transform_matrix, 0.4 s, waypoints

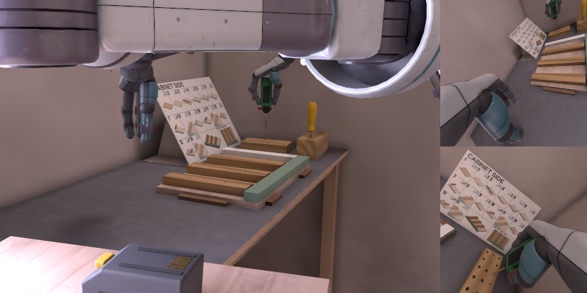R 842 -535 1038, 3 -5 -100, 95 30 1, 37, tips 13 28 152, 30 82 154, 6 90 155. L 532 278 1064, 0 0 -100, -91 40 0, 60, tips 21 -18 154, 29 -98 155, 6 -98 154. Base. Camera -310 905 1259, 68 -70 -21, -72 -69 0
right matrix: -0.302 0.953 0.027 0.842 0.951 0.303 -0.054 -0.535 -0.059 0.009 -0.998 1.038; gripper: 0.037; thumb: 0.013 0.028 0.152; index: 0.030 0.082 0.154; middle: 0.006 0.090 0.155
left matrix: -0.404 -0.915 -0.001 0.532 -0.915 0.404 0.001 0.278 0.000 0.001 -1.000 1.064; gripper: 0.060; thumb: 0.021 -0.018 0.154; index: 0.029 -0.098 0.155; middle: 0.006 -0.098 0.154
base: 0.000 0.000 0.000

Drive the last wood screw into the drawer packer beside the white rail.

right matrix: -0.302 0.953 0.032 0.842 0.951 0.303 -0.056 -0.535 -0.063 0.013 -0.998 1.040; gripper: 0.023; thumb: 0.015 0.061 0.142; index: 0.029 0.061 0.147; middle: 0.007 0.076 0.150
left matrix: -0.404 -0.915 -0.001 0.532 -0.915 0.404 0.000 0.278 0.000 0.001 -1.000 1.064; gripper: 0.059; thumb: 0.022 -0.018 0.154
